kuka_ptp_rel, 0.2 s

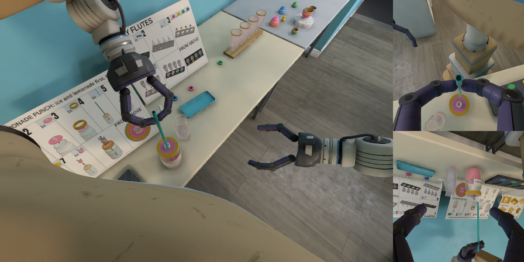R joints 57 51 -83 112 -31 11 -39, 324 -69 209, 0 87 -50, -100 0 0, 99, tips 0 -58 146, 0 57 146. L joints 82 57 -69 125 -74 40 135, 231 175 330, -40 -59 -71, -83 56 0, 3, tips 0 11 130, 0 -8 130. Torso joints 571. Base. Camera 78 23 662, 44 17 -88, 37 -93 0

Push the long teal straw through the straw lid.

R: PTP_REL {A1 -0.05, A2 -0.02, A3 -0.03, A4 -0.09, A5 0.04, A6 0.03, A7 -0.08}
R: GRIP(99.0)
L: PTP_REL {A1 1.29, A2 -0.96, A3 -3.53, A4 -0.87, A5 1.19, A6 -0.86, A7 -1.37}
L: GRIP(0.0)
